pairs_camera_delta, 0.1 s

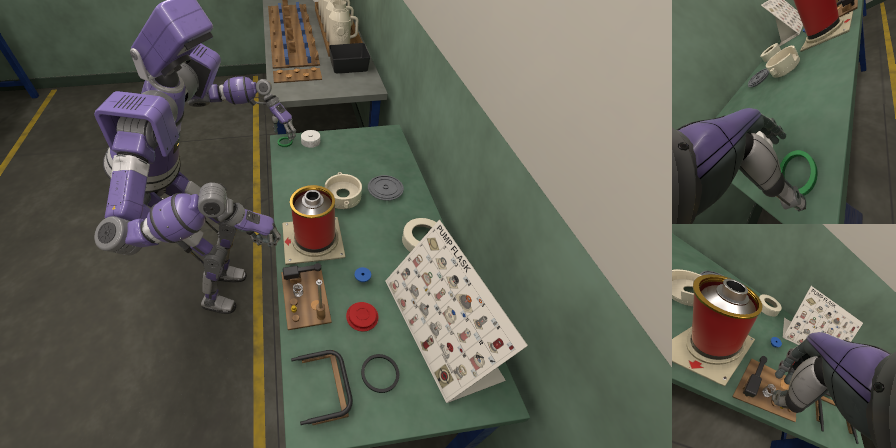R -213 52 1146, 1 67 74, 100 -5 3, 18, tips 15 31 124, 24 63 126, 6 63 125, -10 41 66. L -248 -426 1812, 0 67 74, -79 -45 41, 86, tips 15 4 125, 23 -97 125, 6 -97 125, -10 -40 66. Base. Camera 1122, 0 -67 -75

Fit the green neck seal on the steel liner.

R: position x=+0 y=+0 z=+0 ring ring_x=+0 ring_y=+0 ring_z=+0 | L: position x=+0 y=+9 z=+12 rotation rx=+0.6 ry=-0.3 rz=-0.5 grip=-1 thumb thumb_x=+0 thumb_y=+0 thumb_z=+0 index index_x=+0 index_y=+0 index_z=+0 middle middle_x=+0 middle_y=+0 middle_z=+0 ring ring_x=+0 ring_y=+0 ring_z=-1 | base forward=+0 left=+0 turn_left=+0.0
